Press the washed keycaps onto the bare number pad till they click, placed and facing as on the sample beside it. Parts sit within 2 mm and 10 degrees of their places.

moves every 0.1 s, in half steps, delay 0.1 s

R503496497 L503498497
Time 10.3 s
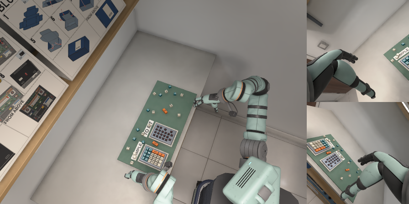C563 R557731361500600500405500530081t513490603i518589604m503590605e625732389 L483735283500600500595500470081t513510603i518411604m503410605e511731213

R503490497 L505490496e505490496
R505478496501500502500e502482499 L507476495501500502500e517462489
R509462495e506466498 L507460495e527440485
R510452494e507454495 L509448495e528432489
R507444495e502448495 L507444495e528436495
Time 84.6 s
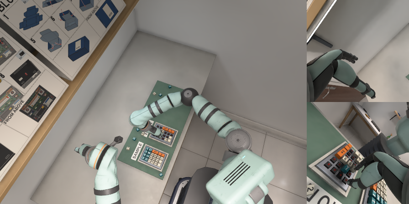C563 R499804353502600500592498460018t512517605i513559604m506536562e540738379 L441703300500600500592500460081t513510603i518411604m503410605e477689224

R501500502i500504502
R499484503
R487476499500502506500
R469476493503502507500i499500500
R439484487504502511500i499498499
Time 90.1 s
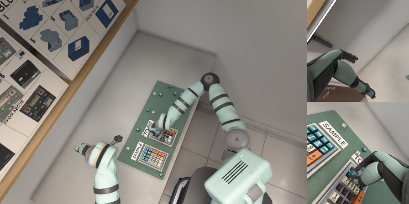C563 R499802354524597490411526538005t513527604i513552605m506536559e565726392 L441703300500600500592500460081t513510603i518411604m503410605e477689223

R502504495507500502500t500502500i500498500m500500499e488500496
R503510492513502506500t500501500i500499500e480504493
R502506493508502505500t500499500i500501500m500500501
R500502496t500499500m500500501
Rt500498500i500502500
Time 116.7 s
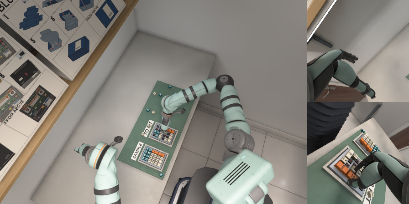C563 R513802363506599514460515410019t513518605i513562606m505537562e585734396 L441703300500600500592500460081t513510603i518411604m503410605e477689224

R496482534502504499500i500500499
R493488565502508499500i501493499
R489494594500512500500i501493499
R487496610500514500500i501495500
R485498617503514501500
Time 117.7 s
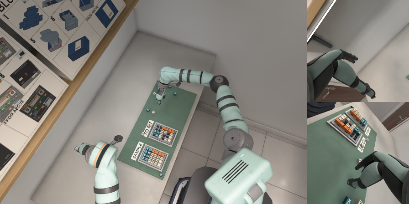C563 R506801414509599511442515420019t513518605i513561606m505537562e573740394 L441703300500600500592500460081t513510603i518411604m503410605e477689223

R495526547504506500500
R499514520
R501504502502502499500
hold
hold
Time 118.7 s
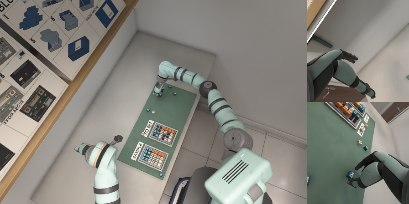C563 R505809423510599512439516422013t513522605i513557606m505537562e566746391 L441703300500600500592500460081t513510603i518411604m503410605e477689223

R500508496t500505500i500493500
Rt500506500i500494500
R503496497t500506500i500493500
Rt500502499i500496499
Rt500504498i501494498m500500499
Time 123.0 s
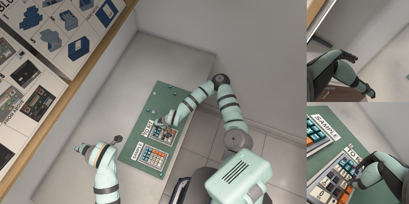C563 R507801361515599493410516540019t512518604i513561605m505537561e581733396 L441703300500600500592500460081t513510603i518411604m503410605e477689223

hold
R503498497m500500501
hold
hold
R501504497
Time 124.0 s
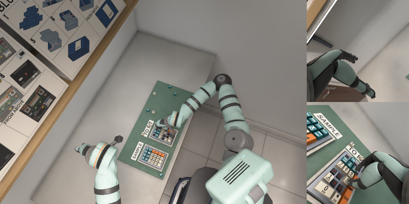C563 R508803361513599494410514540018t512518604i512559605m505537562e581733396 L441703300500600500592500460081t513510603i518411604m503410605e477689223

Ri501503501
Ri501504502
Ri501505502
Ri501506502
R507516495
R506500493i501507502
R505484496
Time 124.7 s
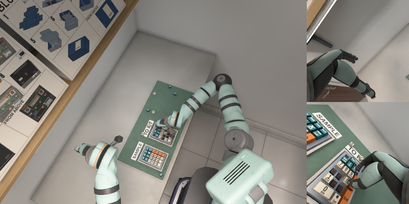C563 R508803361513599494410514540018t512518605i513559605m505537562e582733396 L441703300500600500592500460081t513510603i518411604m503410605e477689224

R499480515499502498500
R494482539500508500500i500499500
R488490573500516500500i499497499
R482494603502522499500
R481496621502524499500
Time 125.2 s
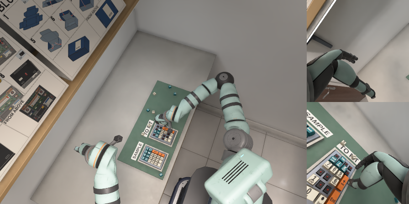C563 R506800373513599492414515548020t512518604i513562606m505537562e585729396 L441703300500600500592500460081t513510603i518411604m503410605e477689223

R477496629500526500500i500499500
R475496630500528500500
R476498627503526501500
R479506624503526501500
R480514615503524501500
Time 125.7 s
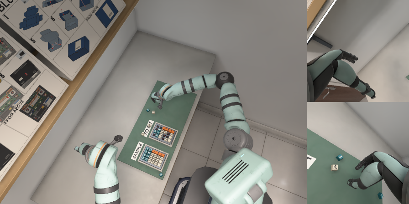C563 R499800409512599489428516568019t512517605i513561605m505537562e581732396 L441703300500600500592500460081t513510603i518411604m503410605e477689223

R486524585503518501500
R492528552503512501500
R496516523
R500502504
hold
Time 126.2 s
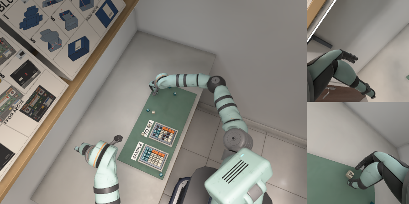C563 R496806427510599487437516576019t512517605i513561605m505537562e575737395 L441703300500600500592500460081t513510603i518411604m503410605e477689223

hold
R499508496t500503500i500497500
R499520496t500505500i500495500
R499516498t500505500i500495500
R501508497t500505500i500495500e489502498
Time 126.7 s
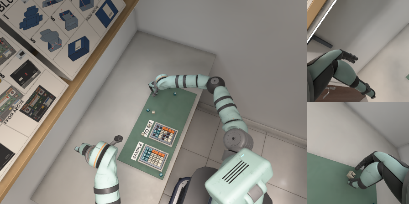C563 R495809427510599488437516576014t513521605i513558605m505537562e574739394 L441703300500600500592500460081t513510603i518411604m503410605e477689223

Rt500504500i500495500
Rt500504500i500495500
Rt500504500i500494500
Rt500504500i501494500
Rt500501499i500498499
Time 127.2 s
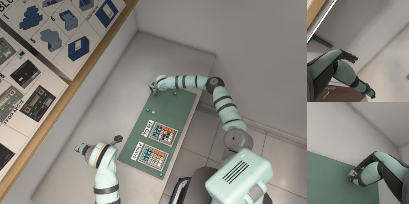C563 R495810426510599488437516576006t513526605i513552606m505537562e574738394 L441703300500600500592500460081t513510603i518411604m503410605e477688223

R501494497t501503499i501496499m500500499
R501482497t500504499m500500497
R502468495t500506499i500495499
R505458485500492500500t500505499i500495499m500500497
R507456469499478498500
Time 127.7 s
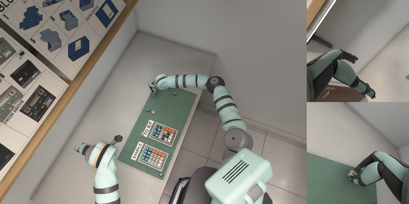C563 R496806426510599488436516575005t513526605i513551606m505537560e576735395 L441703300500600500592500460081t513510603i518411604m503410605e477688223

R514462447499458498500
R521470427497442499500
R523482416497434497500
R524492413499432496500
R524498411499430496500
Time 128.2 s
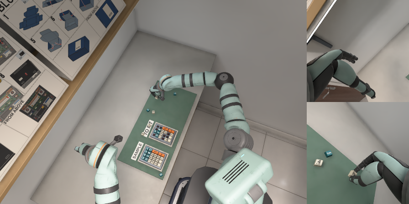C563 R500799409517598494409518537005t513527605i513551606m505537559e586730396 L441703300500600500592500460081t513510603i518411604m503410605e477688223

R525498409498428494500
R525498411498428494500
R525498409499430496500
R525498409499430496500
R525496411499428496500
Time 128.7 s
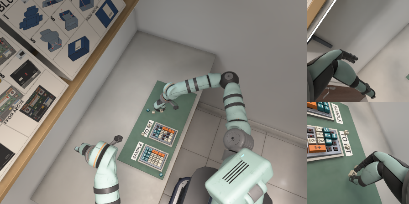C563 R507799385520598507406521472005t513527605i513551606m505537559e589730396 L441703300500600500592500460081t513510603i518411604m503410605e477689223

R525498411500428496500
R525500411500430496500e477508501
R526498413500432496500
R525500420501438497500
R517508440501454497500
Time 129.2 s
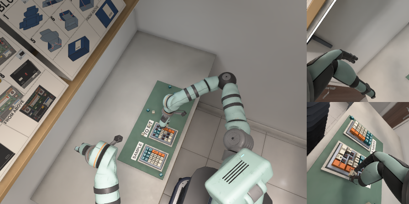C563 R514799362514597521444525421005t513527605i513551606m505537559e585732396 L441703300500600500592500460081t513510603i518411604m503410605e477689223

R511514461501470497500
R507510478500484500500
hold
hold
hold
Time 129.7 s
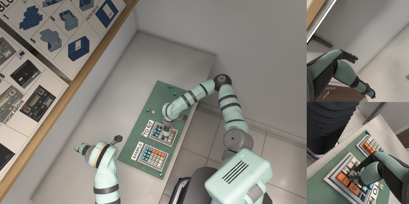C563 R516802355510597524461526412005t513527605i513551606m505537559e582734396 L441703300500600500592500460081t513510603i518411604m503410605e477689223

R503504501491502504500t500502499i500498499
R503510503483502507500t500501500i500499500
R503508501489502504500t500499500i500501500
R502504499496500501500t500498500i500502500
Rt500498500i500502500
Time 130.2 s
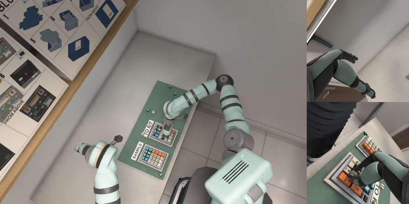C563 R516804356507599515460517410007t512525605i513552606m505537559e585736396 L441703300500600500592500460081t513510603i518411604m503410605e477689223

R500496496t500497500i499503500
R501488497t500490500i499509499m500500501
R503480503498500501500t500492500i500508499m500500502
R508482514499498503500t500496500
R511490522m500500502
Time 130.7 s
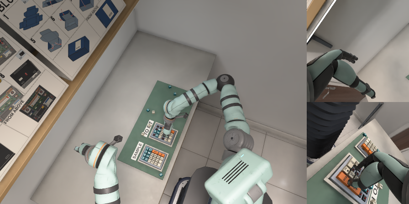C563 R517801357506599515460516410019t512517605i513560605m505537560e587734396 L441703300500600500592500460081t513510603i518411604m503410605e477689223

R509496518
R505498513
R502498506m500500501
hold
hold
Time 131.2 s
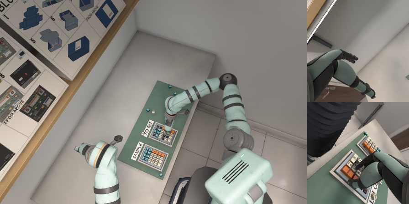C563 R518801361506599515460516410019t512518605i513561605m505537562e589733396 L441703300500600500592500460081t513510603i518411604m503410605e477689223

Ri500499500
R501498497
R501504497
R501510497
R502512499
R503516501500500500500
R503520501i499503501
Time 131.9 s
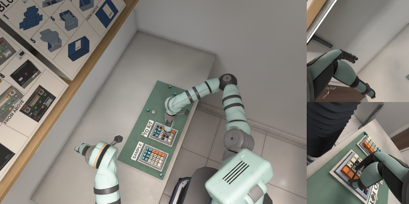C563 R518803360506599514460515410018t512518605i513558604m505537562e588734396 L441703300500600500592500460081t513510603i518411604m503410605e477689223

R503520503
R505518507i499507502
Ri499508503
Ri499509503
R505518507i499510503
R505516507i499511502
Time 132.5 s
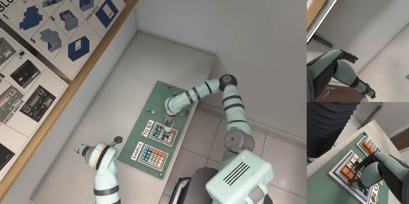C563 R517803360505599513460514409016t512518605i513556605m505537562e588735396 L441703299500600500592500460081t513510603i518411604m503410605e477689224

R505500507i499512502
R503484507503502497500i499513502
R491480514502504499500
R475482525503508501500i500500499
R453488546502518499500i500494499
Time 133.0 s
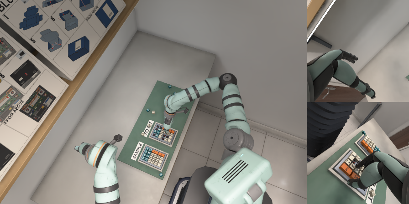C563 R515800364507599514457515411022t512518605i512568607m505537562e588733396 L441703301500600499592500460081t513510603i518411604m503410605e477689223

R434494568500526500500i500493499
R423496584500528500500
R419500589503530501500
R420508587503530501500
R427516578503528501500e429524483
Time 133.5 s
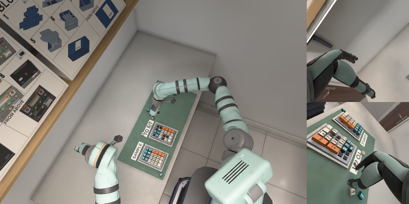C563 R494801387511599511435515425019t512518605i512561606m505537562e573740394 L441703301500600500592500460081t513510603i518411604m503410605e477689223

R447524557503520501500
R468524534503512501500
R487514516503508503500
hold
R501498497
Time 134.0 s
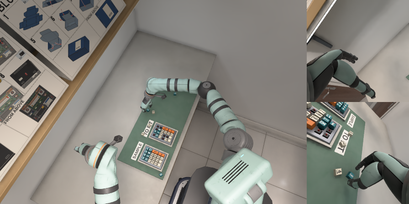C563 R486806396512599510427515433019t512518605i512561606m505537562e565744391 L441703300500600500592500460081t513510603i518411604m503410605e477688223

hold
hold
hold
R499496498
hold
hold
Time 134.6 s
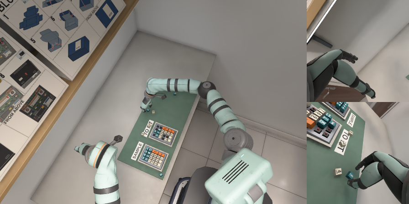C563 R485806396511599511427515433019t512518605i512561606m505537562e565744391 L441703300500600500592500460081t513510603i518411604m503410605e477688223

hold
R501508497t500505500i500493500
R501518497
R501514497t500505500i500493500
R501508497t500505500i501493500
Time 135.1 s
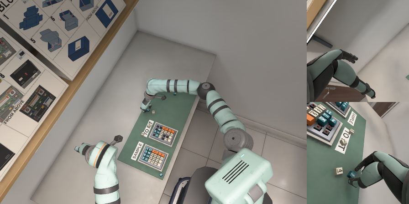C563 R485809396511599510427515433012t512522605i512555606m505537562e564746391 L441703300500600500592500460081t513510603i518411604m503410605e477688223

Rt500504500i501493500
Rt500504500i501493500
Ri501494500
Rt501504499i501495498
Rm500500498
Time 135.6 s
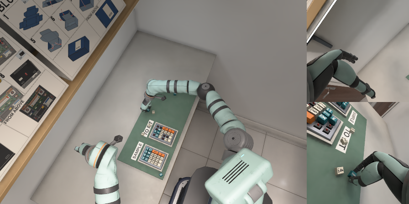C563 R485810396511599511427515433006t512524605i513549607m505537562e564746391 L441703300500600500592500460081t513510603i518411604m503410605e477688223

R501494497m500500497
R501482497t500504499i500497499
R503468497500502500500
R506460489501510497500
R508456477501522497500
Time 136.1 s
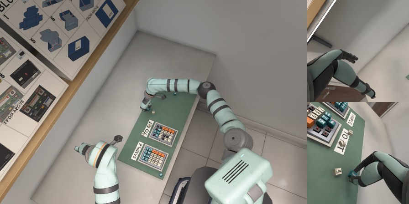C563 R486805395512599511425516436006t513525605i513549606m505537559e566743392 L441703300500600500592500460081t513510603i518411604m503410605e477688223

R515460460501538497500
R522470446502552495500
R526482439502562495500
R524492435502566495500
R524496435500566494500
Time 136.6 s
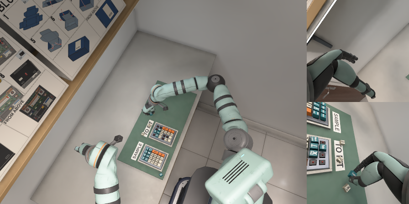C563 R491799381520598505404521480006t513525605i513549606m505537559e575732395 L441703300500600500592500460081t513510603i518411604m503410605e477688223

R525498437498566494500
R526500439498564494500
R523502444498560494500
R518508457499546496500
R510512470499528496500
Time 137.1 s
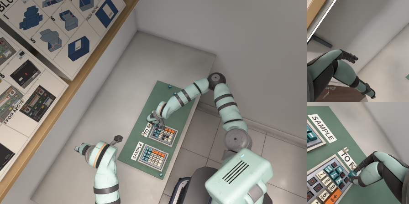C563 R497800366523597491409525533006t513525605i513549606m505537559e573730394 L441703300500600500592500460081t513510603i518411604m503410605e477688223

R507508484499514498500
hold
hold
hold
hold
R500506500505500502500i500497499m500500499
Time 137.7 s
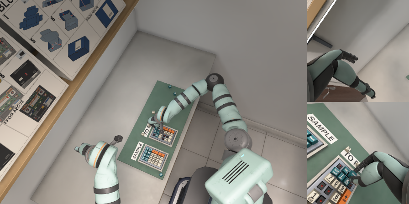C563 R498801364523597490412526539006t513525605i513549606m505537559e572730394 L441703300500600500592500460081t513510603i518411604m503410605e477688223

R500512500508500505500t500501500i500499500
R502510499t500499500i500501500m500500501
R501504497t500498500i500501500m500500501
Rt500498500i500502500
R502494499501500502500t500497500i499503500
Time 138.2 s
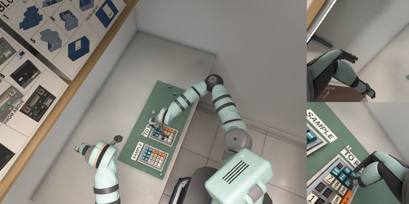C563 R498804364521597493411522540009t512523605i513551606m505537559e571732394 L441703300500600500592500460081t513510603i518411604m503410605e477688223

R506486498501500504500t500495500i499507500
R509478495500500506500t501493500i500510500m500500501
R518480491501500508500t500496500m500500502
R528488489500500506500t500499499i500504499
R526496490500500504500e516490502
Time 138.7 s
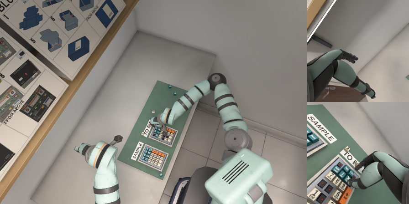C563 R502801363516599494410517540019t513517605i513561606m506537561e576730395 L441703300500600500592500460081t513510603i518411604m503410605e477688223

R517500493t500501500m500500501
R509498495
hold
hold
hold
R501504497
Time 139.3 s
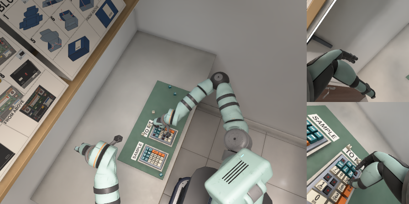C563 R504801363515599493410516540018t513518605i513561605m506537562e578729395 L441703300500600500592500460081t513510603i518411604m503410605e477689223

R501512497
R501514497
R503516497
R503518497i500502501
R503518497i500503502
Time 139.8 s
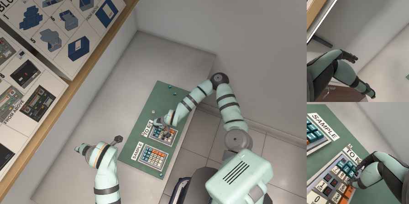C563 R503803363513599494410515540017t513518605i512558604m506537562e577730395 L441703300500600500592500460081t513510603i518411604m503410605e477689223

R505518496i500504502
Ri501506503
Ri501507502
Ri501508502
R507516495499498496500i501509502
R507500495
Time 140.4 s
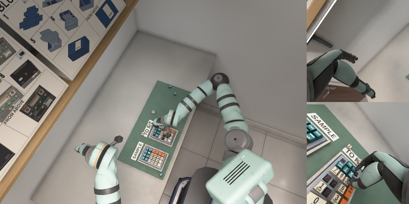C563 R503803363512599495409513540017t513518605i513557605m506537562e577730395 L441703300500600500592500460081t513510603i518411604m503410605e477689224

R506484498499500496500i500509502
R506480515499506498500i500508501
R510482537500512500500i499500500
R520488567501524504500i500496499
R527494597504534505500i500495499
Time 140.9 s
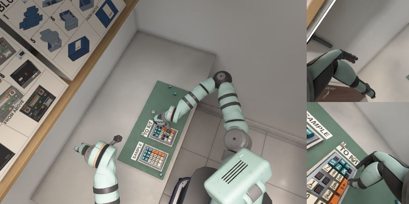C563 R506800372512599493414514549020t513518605i513564606m506537562e584726396 L441703300500600500592500460081t513510603i518411604m503410605e477689223

R530498615504538505500i500496499
R530496621505542507500
R530496621507542506500
R530498621508540503500
R530496621508542503500
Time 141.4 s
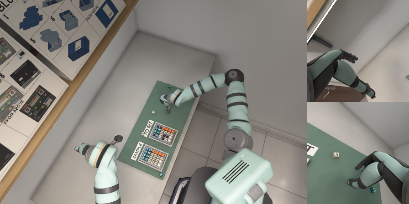C563 R513800406504600494439507579018t513518605i513561605m506537562e594723395 L441703300500600500592500460081t513510603i518411604m503410605e477689223

R531498619508542503500
R530506615508540503500e490510502
R527516608508538503500e477518502
R520524580507528502500e474520504
R512528547506516500500e475522503
